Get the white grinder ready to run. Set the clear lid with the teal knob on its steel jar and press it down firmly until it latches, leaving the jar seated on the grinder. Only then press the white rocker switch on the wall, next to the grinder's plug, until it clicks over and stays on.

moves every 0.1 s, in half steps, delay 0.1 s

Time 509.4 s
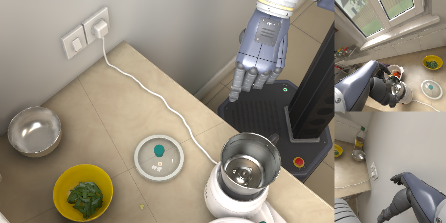C562 R509664456500600500400500497096t515488623i521606624m504606625r487607622l472604602e580674454 L534667356488599498524505597042t515493625i515415625m506457574r490460566l479461560e538668438

L463564526496474524500t500498500i500504500e511606531
L468562524496474521500t501484498i501517498m500500498r500499498l500500498e514620508
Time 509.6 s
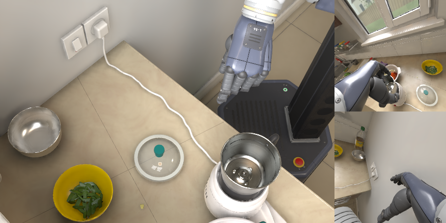C562 R509664456500600500400500497096t515488623i521606624m504606625r487607622l472604602e580674454 L527676359477597494511509599038t515490625i515418625m506457574r490460566l479461560e539678443

L469562523496476521500t500498500i499501500m500500501r500499500l499500500
L472564523497476523500t500502500m500500501r500500501l500500501
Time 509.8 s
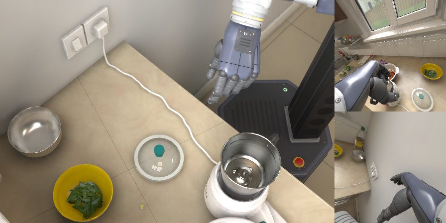C562 R509664456500600500400500497096t515488623i521606624m504606625r487607622l472604602e580674454 L523683361471595490500511599024t516481624i516428625m506457573r490460565l479461559e541691445

L475564523497474525500i499491501l500500501
L476566521496474524500
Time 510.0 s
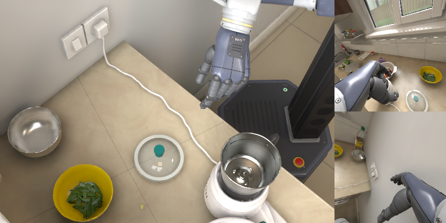C562 R509664455500600500400500497096t515488623i521606624m504606625r487607622l472604602e580674454 L520690363463592486490512599032t515486624i515421625m506457574r490460566l479461560e545701448

L479566518497476523500
L479568516497476523500
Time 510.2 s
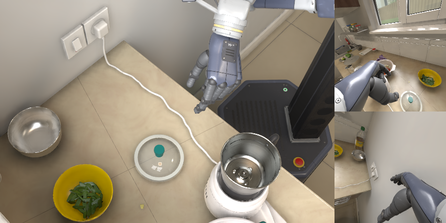C562 R509664456500600500400500497096t515488623i521606624m504606625r487607622l472604602e580674454 L517698365457588480480512597034t515487624i515419626m506457574r490460566l478461560e550711451

L482570516496474524500
L485572516496474524500
